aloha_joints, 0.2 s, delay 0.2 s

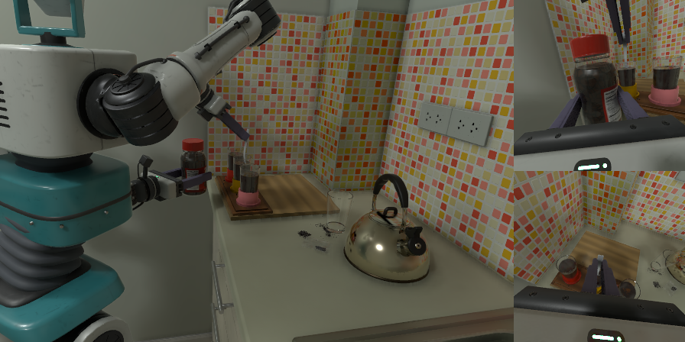R joints 123 12 -120 105 -106 85 122, 555 -128 210, 63 -39 -67, -52 -85 0, 9. L joints 14 16 -72 110 112 66 80, 467 -21 87, 99 -16 0, -16 -99 0, 74. Torso joints 389. Base. Camera -332 -654 437, 84 45 -32, 48 -87 5
[0.236, 0.278, -1.255, 1.928, 1.956, 1.146, 1.398, 0.58, 2.145, 0.206, -2.103, 1.828, -1.851, 1.479, 2.127, 0.07, 0.389, 0.000, 0.000, 0.000]

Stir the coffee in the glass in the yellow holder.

[0.236, 0.278, -1.255, 1.929, 1.956, 1.146, 1.396, 0.50, 2.154, 0.190, -2.082, 1.872, -1.837, 1.510, 2.173, 0.00, 0.389, 0.000, 0.000, 0.000]
